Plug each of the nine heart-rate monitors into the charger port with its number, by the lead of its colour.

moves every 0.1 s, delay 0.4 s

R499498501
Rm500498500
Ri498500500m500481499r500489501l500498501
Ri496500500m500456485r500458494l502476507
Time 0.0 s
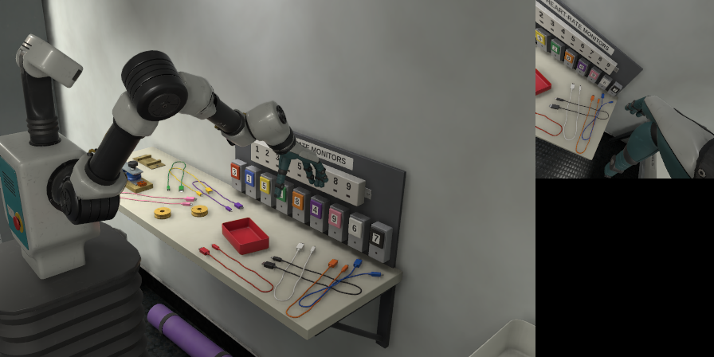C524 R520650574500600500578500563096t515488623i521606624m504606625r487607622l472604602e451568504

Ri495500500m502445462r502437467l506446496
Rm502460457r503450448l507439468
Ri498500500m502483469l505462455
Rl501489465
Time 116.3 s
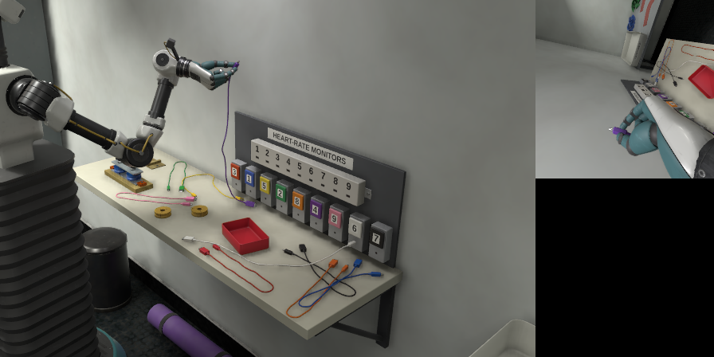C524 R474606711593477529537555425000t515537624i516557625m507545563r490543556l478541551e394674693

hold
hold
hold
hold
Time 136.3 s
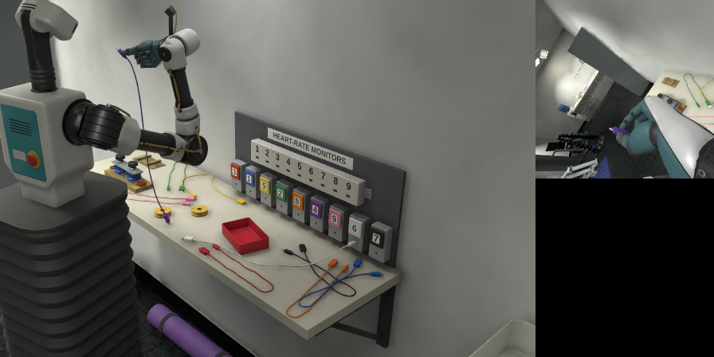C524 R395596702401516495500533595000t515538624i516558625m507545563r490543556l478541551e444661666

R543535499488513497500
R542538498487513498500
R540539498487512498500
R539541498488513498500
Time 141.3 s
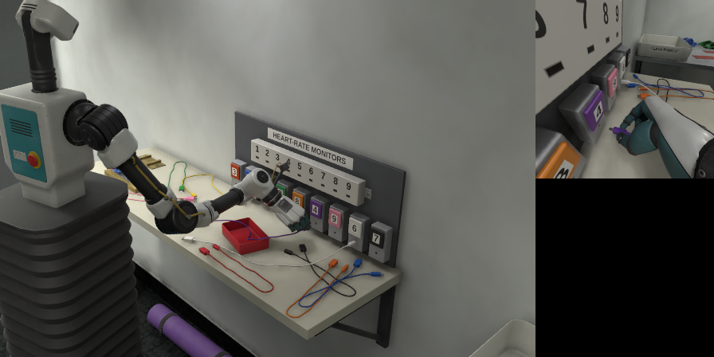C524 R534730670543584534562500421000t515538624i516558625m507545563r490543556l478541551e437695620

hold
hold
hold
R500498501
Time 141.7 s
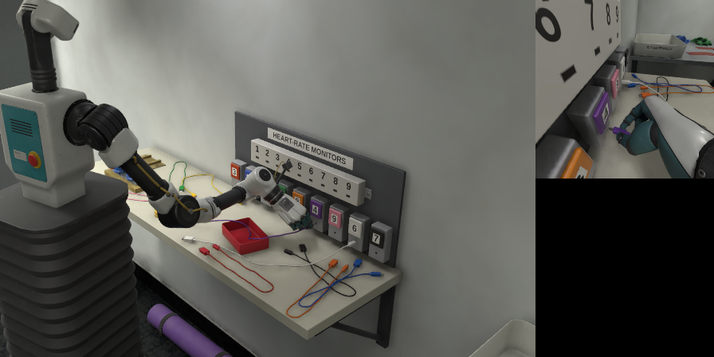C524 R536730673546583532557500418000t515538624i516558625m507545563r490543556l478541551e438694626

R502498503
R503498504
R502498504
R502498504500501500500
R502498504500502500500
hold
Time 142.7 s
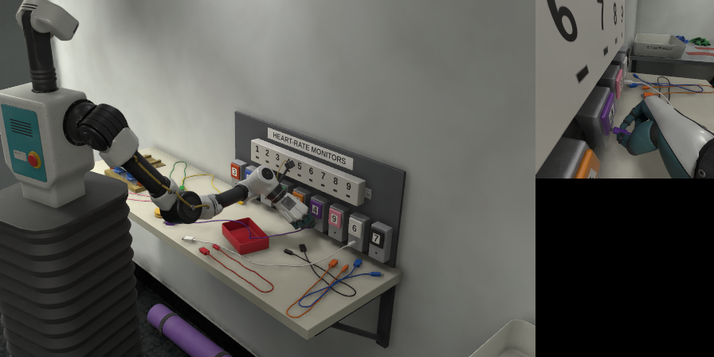C524 R538730675546583531555500417000t514538624i516558625m507545563r490543556l478541551e439692630

R502499503500503500500
R503498504499503501500
R503498505498501502500t507529486
R504498506499501502500
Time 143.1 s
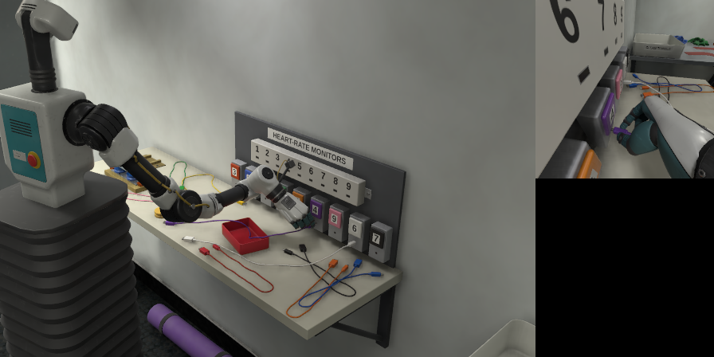C524 R538730675547583531555500416000t514538624i516558625m507545563r490543556l478541551e439692630

R504498506
R504498507501501500500
R503499506501501499500
R504499507502502498500t509528486
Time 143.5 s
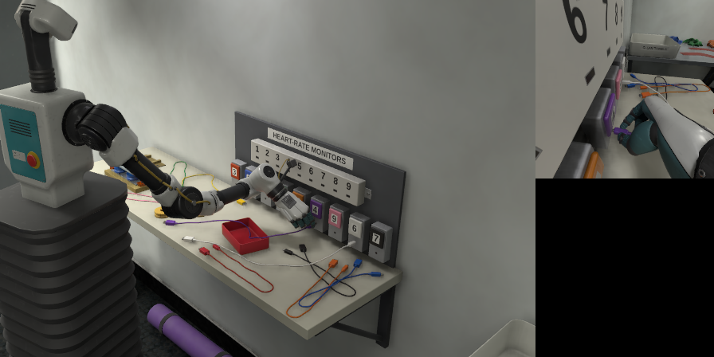C524 R538730675546584528552500414000t513538623i516558625m507545563r490543556l478541551e440690633

R505500507503502498500
R505500508503503498500
R504499508503503498500
R504498509502501498500t507527487
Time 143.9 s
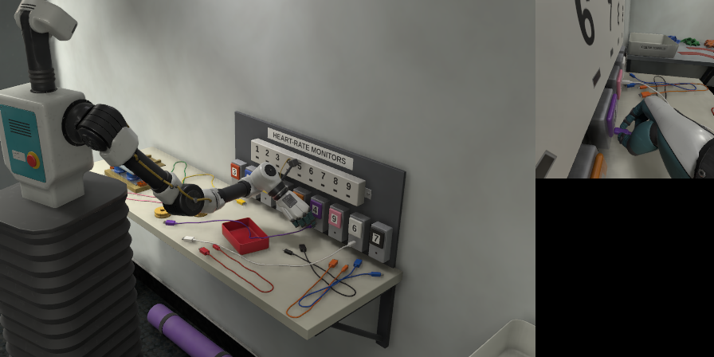C524 R539730675546584527550500413000t512538623i516558625m507545563r490543556l478541551e441689635

R504499508
hold
hold
hold
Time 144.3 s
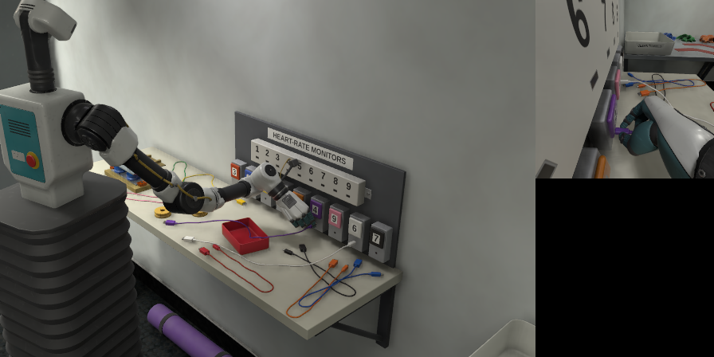C524 R539730676549583527546502411000t511540622i516559625m507545563r490543556l478541551e441688637

R502498507
R502498507501500499500
hold
R501500507
R502500507
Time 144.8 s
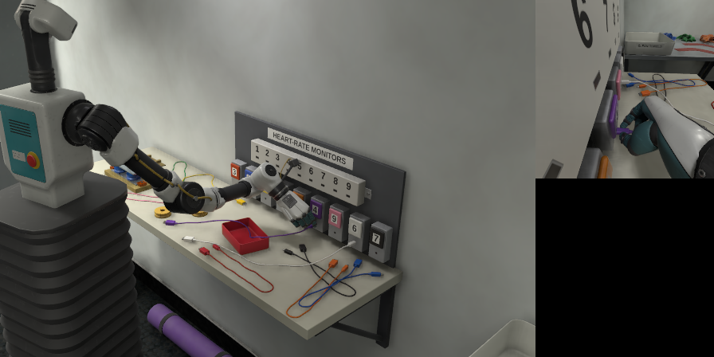C524 R540730676550582527546502411000t510540622i516560625m507545563r490543556l478541551e441688637

R503500506
R503498506502500499500
hold
R502498507
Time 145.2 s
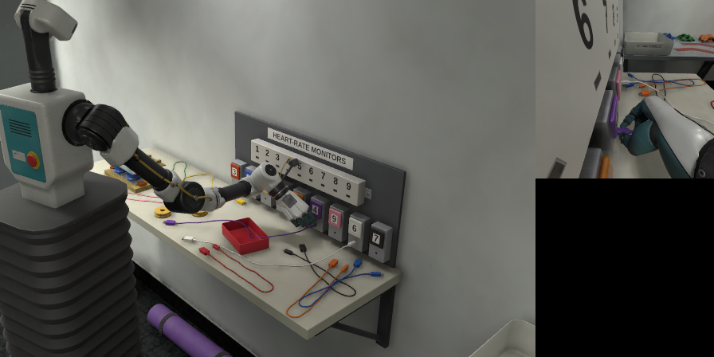C524 R540730676551582527545501411000t510540622i516560625m507545563r490543556l478541551e441688637

R502499507
hold
hold
R501498505499494501500
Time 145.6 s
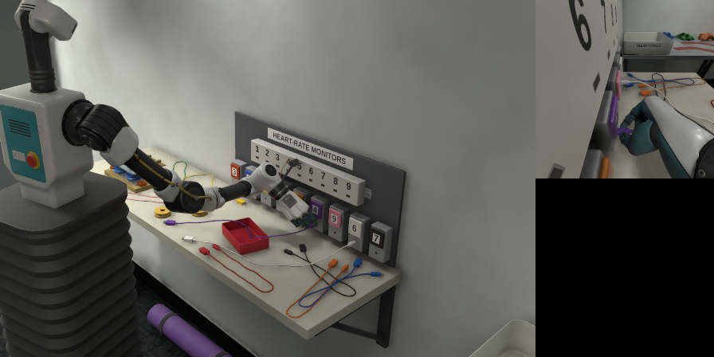C524 R540730676551582527544502410000t510541622i516560625m507545563r490543556l478541551e441688638

R501498502497489503500
R501497499495486504500
R501497498495487504500
R500497499497491503500
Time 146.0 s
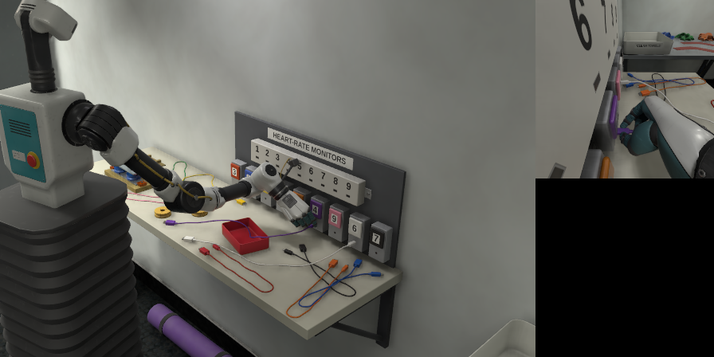C524 R540730676551582527545502410000t510541622i516560625m507545563r490543556l478541551e441688638

hold
R500497500
hold
hold
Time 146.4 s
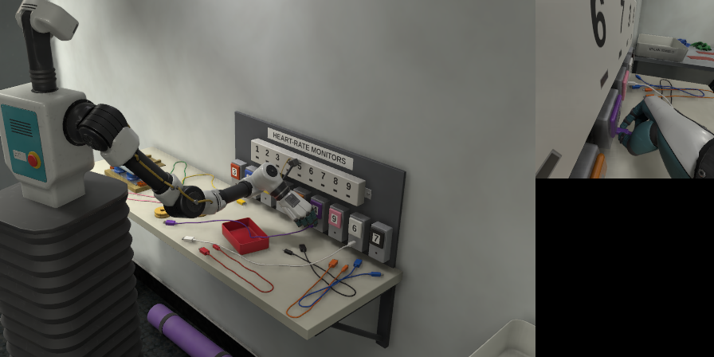C524 R540730676541586530559500419000t512539623i516559625m507545563r490543556l478541551e441689633

Rt503515494i503484494
Rt500501500i500500501
Rt500498500i500502500
Rt500496500i499504500
Rt501494500i499505499m500500502r500499502l500499501
R499498500t502493500m500499505r500496503l501497503
Rt502496501i500501500m500499504r500499505l501498505
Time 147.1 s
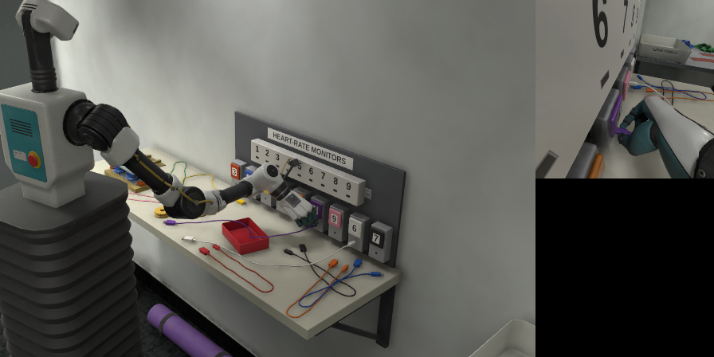C524 R540729676540586530560500420000t513538623i516559626m507545563r490543556l478541551e441690632

Rm499499507r500499504l500499503
R497499498r500501505l500500502
R494500496501498499500m500500505l500500502
R492501494501497498500r500500503
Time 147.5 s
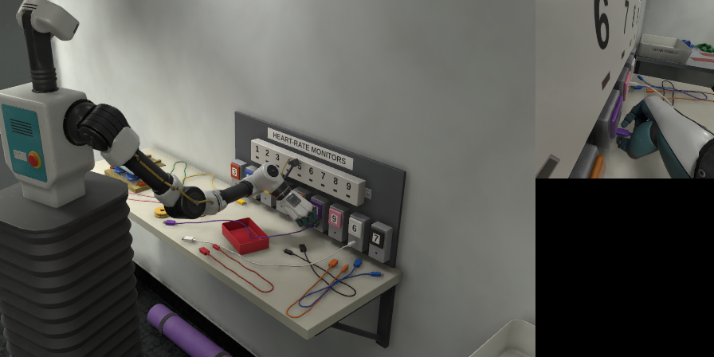C524 R540729676540586530560500420008t513531623i515565625m507544565r490541557l478540552e441689632

R490502493502497498500m500500502
R492501495r500500502l501500502
R495499497501499499500r500499501
Rr500499501
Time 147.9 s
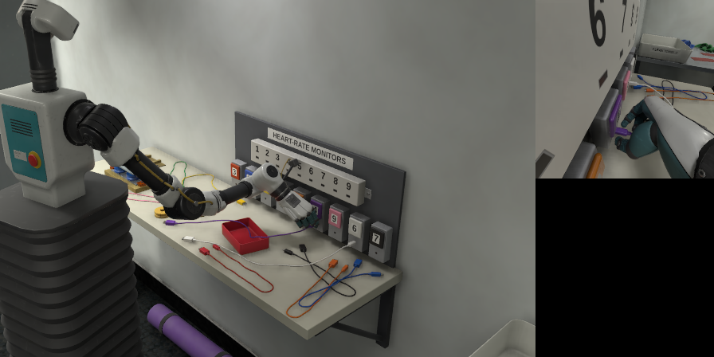C524 R539730675540586531561500421009t514530624i515564626m506543572r490541563l478539556e441690630

R499498500l500500501
hold
Rt500505500i500495500
hold
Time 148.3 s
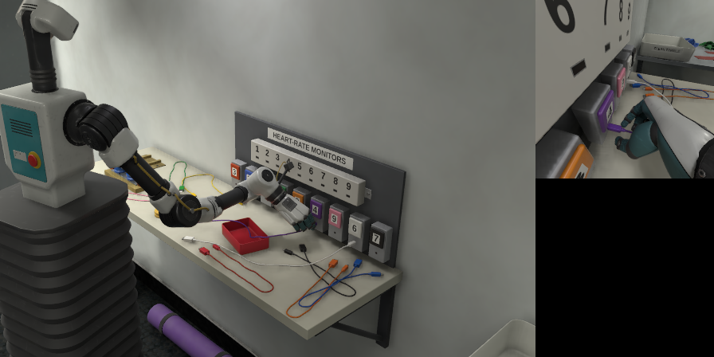C524 R537731673541585534563500422009t514530624i515564626m506543574r490541566l479539558e439693625

Rt500505500i500494500
Rt500505500i500500499
Rt500504500
Rt500505500
Rt501505498i501493499
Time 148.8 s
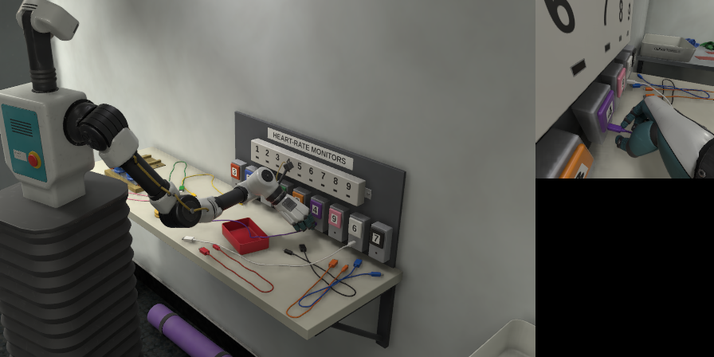C524 R537731673541585534563500423004t515533624i515562626m506543574r490540566l479539559e439693625

Rt502512495i503484496m500500497r500500497l500501498
Rt502513495i503483495l501500497
Rt502513495m500500497r500500497l501500497
Rt502517493i502482493m500500497r500500497l501501498
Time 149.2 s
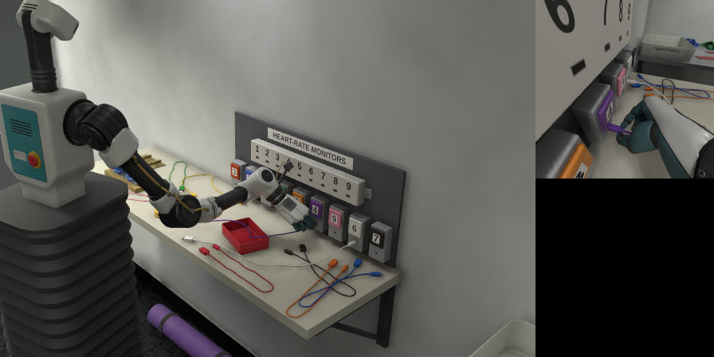C524 R537731673541585534563500423000t515537625i515562625m506543574r490540566l479539559e439693625

Rt502515494i502484494m500500497r500500497l500500498
Rm500500497r500500497l500500498
Rt503517493i503481492m500500497r500500497l500500498
R499498501500502499500t503522491i504477490m500500497l500501498
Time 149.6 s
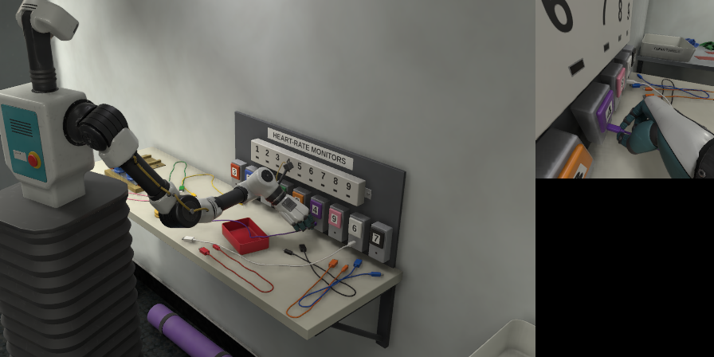C524 R537731673541585534563500422000t515538624i516559625m506543571r490540563l479539557e439693625

R499499503501506498500t504525489i505474488m500500497r500501498l500501498
R499498505502506499500t504527487i506472486m500500497l500501498
R501497506501504500500t504528486i505470484m500501498r499501498
R503496506499501501500m500501498r499501499l500501499
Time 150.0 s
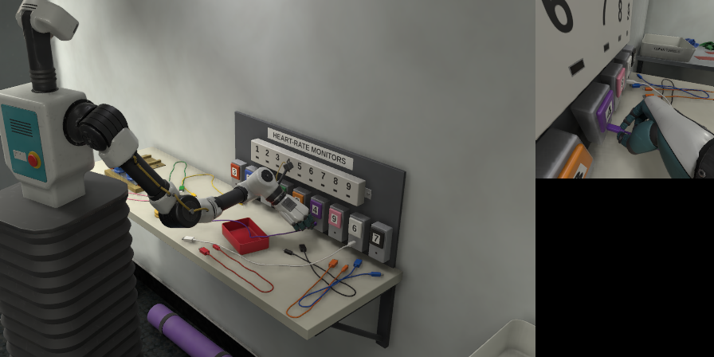C524 R537731673541585534563500422000t514539623i516558625m506544568r491540560l479540554e439693625

R503496506499501501500
R503497507500501500500r500502499
R504498507501502500500
R505498508
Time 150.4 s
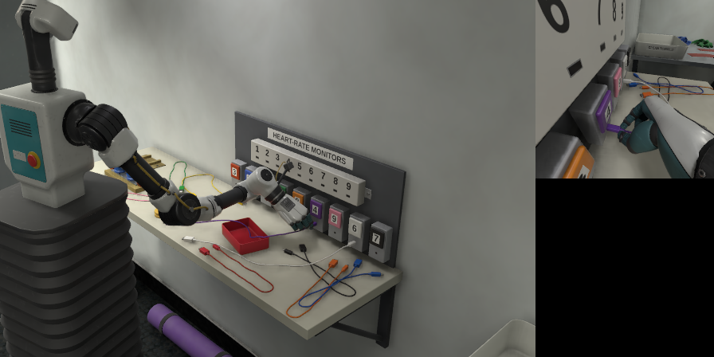C524 R537731673544584531558500418000t514541623i516557625m507544564r490541557l479541552e438693628

R505497509501501499500
hold
R505497509501500499500
hold
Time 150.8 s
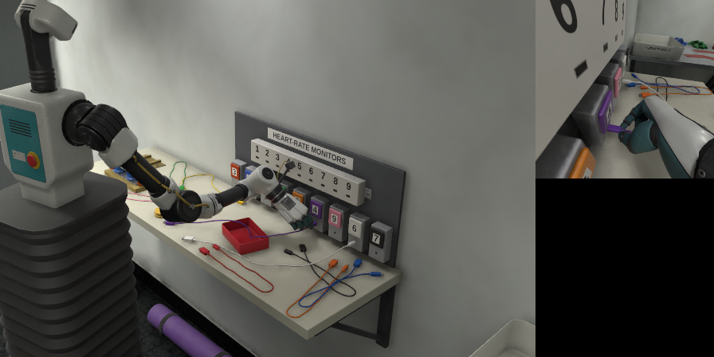C524 R537731673544585529555500417000t513542623i516557625m507545563r490543556l478542551e439691630

hold
hold
R503497505501495499500
R501498502501492499500
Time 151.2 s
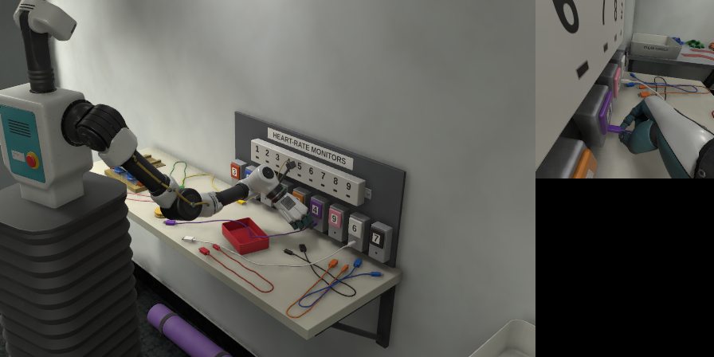C524 R537731673544585528554500416000t512542623i516558625m507545563r490543556l478542551e440691632

R501498500501491499500
R500498500501492499500
hold
hold
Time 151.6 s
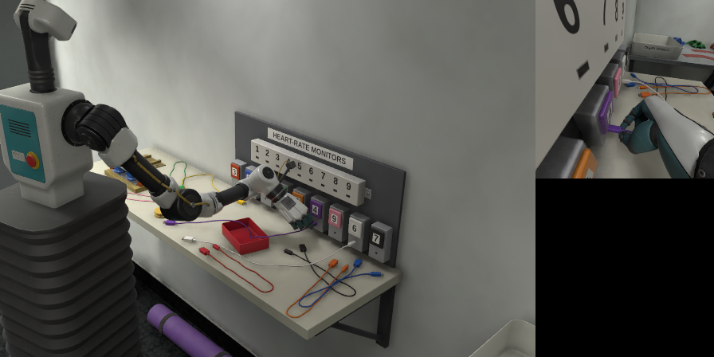C524 R537731673543585529556500417000t513542623i516558625m507545563r490543556l478542551e439691631

R500497502
hold
hold
R500497502500499500500t504524489i505474487m500500501
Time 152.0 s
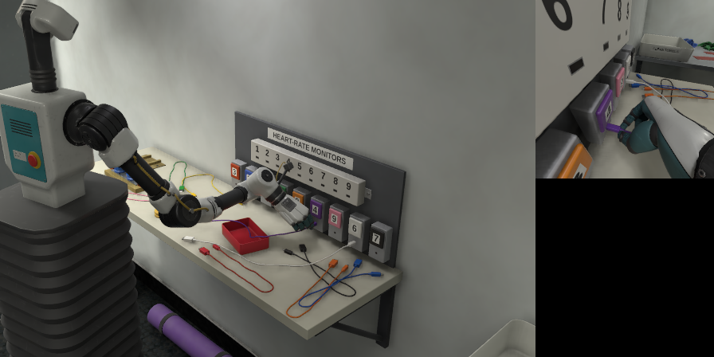C524 R537731673541585533562500422000t514541623i516557625m507545563r490543556l478542551e439693626

Rt502510496i502487495m500499505r500499502l501499503
Rt501493500i500503499m500499510r500498507l501498507
Rt501487501i499509500m500500506r500498505l500498505
Rt501486501i499509500m500500503r500499503
Rt500491501i499508501m500500502r500500502l500500502
Rt500497501i500502501m500499503r500500502
Rm499500502r500500502
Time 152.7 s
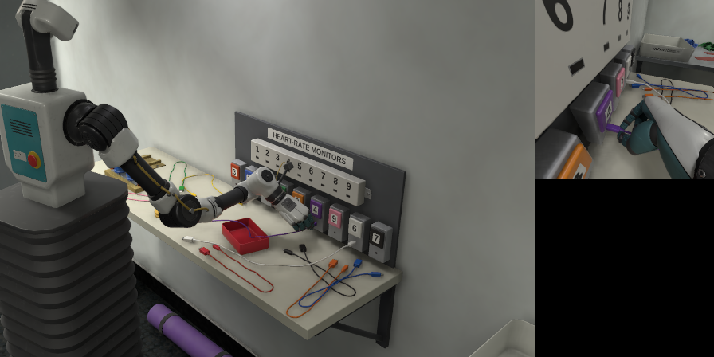C524 R537731673541585533563500422000t514538623i516559625m507543570r490541561l479540556e439693625

R497494497t500501500i500498500m499500502r500500502l500500501
R495486495r500500502
R490479492
R485476487l501500501
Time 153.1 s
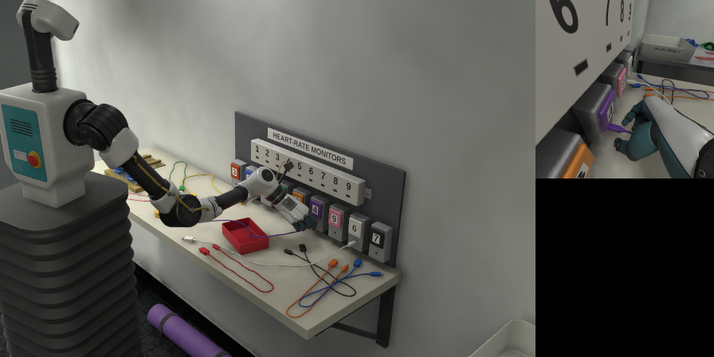C524 R537731674541585533563500422014t515527624i515568625m507543573r490541563l478539558e439693626

R482477484
R482478484
R485484488
R492491494
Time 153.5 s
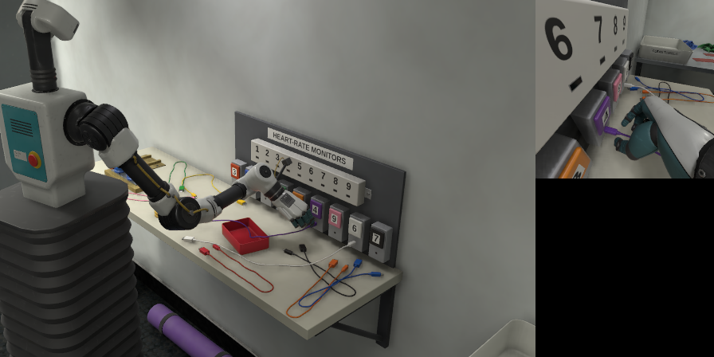C524 R535726671541585533563500422012t515528624i515566626m506543574r490541566l478539559e439694623

hold
hold
hold
hold
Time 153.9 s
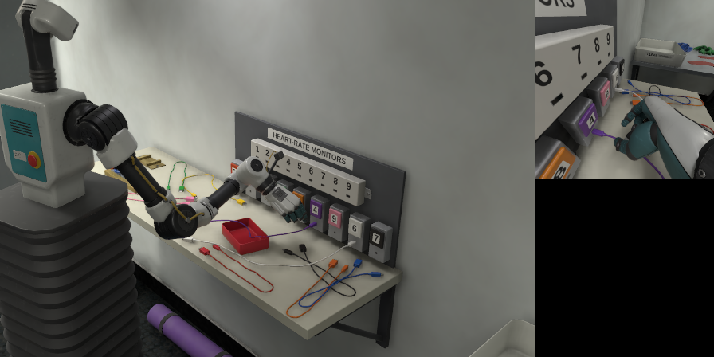C524 R528718666541585533563500422012t515528624i515566626m506543574r490541566l479539560e437696614

R496494499498497501500t500499500
R494491498496494501500
R493489498494491502500
R493491498494491503500
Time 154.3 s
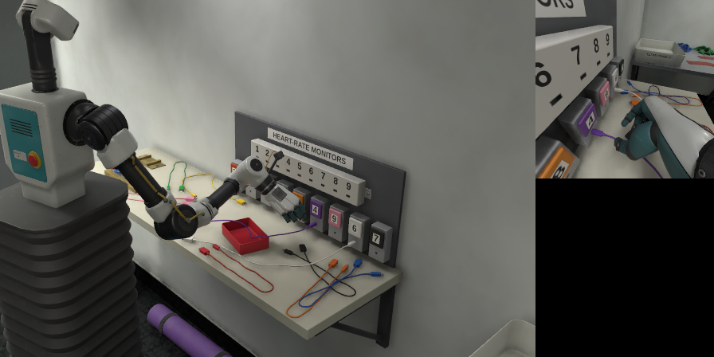C524 R529718666541585533563500422012t515528624i515566626m506543574r490541566l479539560e437696613

R494491499493490504500
R494493500493489505500
R495494500493488505500
R495494500492488505500
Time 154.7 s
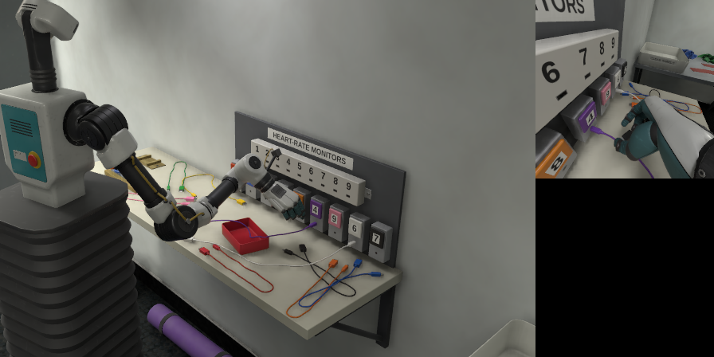C524 R526716665536588532570497428013t515527624i515566626m506543574r490541566l479539560e438696611

R495494500492487505500
R494494501492487505500
R495495501492486505500
R495495502492486505500
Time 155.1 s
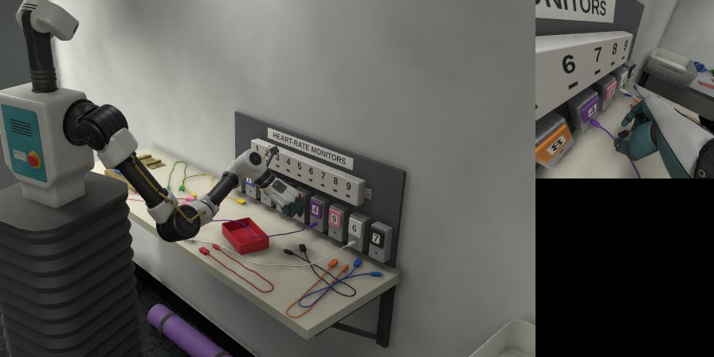C524 R524714665526593528580496440013t515527624i515566626m506543574r490541566l479539560e440694609

R495495502492485505500
R495496501492485506500
R495496501492484506500
R495496502493483506500
